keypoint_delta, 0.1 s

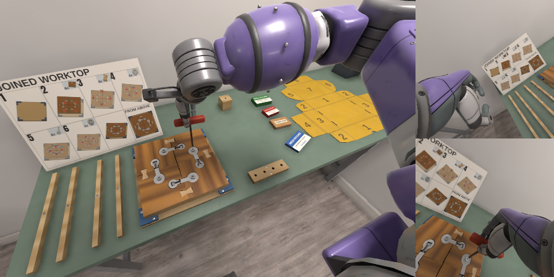R -66 312 344, -4 100 1, -26 -2 97, 13, tips 14 30 125, 20 58 126, 4 59 125, -13 59 122. L -495 97 77, 0 100 0, 38 0 -93, 12, tips 18 -28 106, 18 -66 108, 6 -43 74, -10 -40 65. Base. Head -22 49. Camera 505, 0 76 65, 100 0 0

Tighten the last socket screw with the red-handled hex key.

R500509499496499512504499487t502517495i500486495m500498499r500498499 L500500500502500496499500504t500500501i500501500m500500499r500500499 E501500
